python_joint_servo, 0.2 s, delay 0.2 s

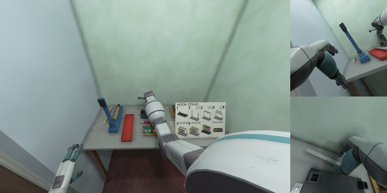R joints 43 16 16 68 -13 -69 26, 802 -583 48, 2 -3 -100, 69 -72 3, 25, tips 21 26 153, 22 88 155, 9 54 93. L joints -5 29 -17 127 1 -16 21, 538 100 147, 70 -32 -64, -58 27 -77, 119, tips 21 14 152, 30 -130 154, 6 -130 154. Torso joints 561. Base. Head -35 33. Camera 112 -51 741, 69 -48 -54, -57 -82 0
right.servo_j([0.743, 0.277, 0.271, 1.178, -0.224, -1.205, 0.462])
right.gripper.move(0.025)
right.move_thumb(0.021, 0.026, 0.153)
right.move_index(0.022, 0.088, 0.155)
right.move_middle(0.009, 0.054, 0.093)
left.servo_j([-0.089, 0.511, -0.302, 2.224, 0.018, -0.288, 0.373])
left.gripper.move(0.119)
left.move_thumb(0.021, 0.014, 0.152)
left.move_index(0.030, -0.130, 0.154)
left.move_middle(0.006, -0.130, 0.154)
torso.move(0.561)
base.move(0.000, 0.000, 0.000)
head.move(-0.609, 0.574)

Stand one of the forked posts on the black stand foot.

right.servo_j([0.745, 0.277, 0.270, 1.175, -0.224, -1.203, 0.463])
right.gripper.move(0.022)
right.move_thumb(0.022, 0.028, 0.153)
right.move_index(0.023, 0.086, 0.155)
right.move_middle(0.009, 0.054, 0.094)
left.move_thumb(0.021, 0.013, 0.152)
